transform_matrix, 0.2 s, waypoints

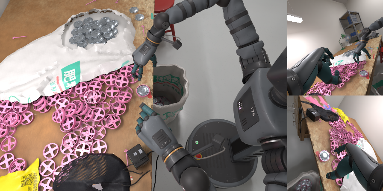R 479 -203 828, -1 -1 -100, 74 67 -1, 82, tips 15 -2 124, 24 95 127, 6 95 125, -10 41 66, -21 39 60. L 451 66 975, 28 -62 -73, -58 49 -65, 28, tips 16 -18 107, 16 -77 108, 6 -44 75, -10 -40 66, -21 -39 59. Camera 431 276 1511, 7 -46 -88, -100 -4 -6
right matrix: -0.674 0.738 -0.012 0.479 0.739 0.674 -0.008 -0.203 0.002 -0.014 -1.000 0.828; gripper: 0.082; thumb: 0.015 -0.002 0.124; index: 0.024 0.095 0.127; middle: 0.006 0.095 0.125; ring: -0.010 0.041 0.066; little: -0.021 0.039 0.060
left matrix: -0.763 -0.583 0.279 0.451 -0.606 0.493 -0.625 0.066 0.227 -0.646 -0.729 0.975; gripper: 0.028; thumb: 0.016 -0.018 0.107; index: 0.016 -0.077 0.108; middle: 0.006 -0.044 0.075; ring: -0.010 -0.040 0.066; little: -0.021 -0.039 0.059

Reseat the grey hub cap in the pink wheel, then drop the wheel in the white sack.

right matrix: -0.706 0.708 -0.001 0.498 0.708 0.706 -0.007 -0.178 -0.005 -0.006 -1.000 0.800; gripper: 0.070; thumb: 0.015 0.015 0.125; index: 0.024 0.096 0.127; middle: 0.006 0.088 0.125; ring: -0.010 0.041 0.064; little: -0.021 0.039 0.058
left matrix: -0.763 -0.583 0.279 0.451 -0.605 0.493 -0.625 0.066 0.227 -0.646 -0.729 0.975; gripper: 0.021; thumb: 0.016 -0.023 0.106; index: 0.017 -0.069 0.107
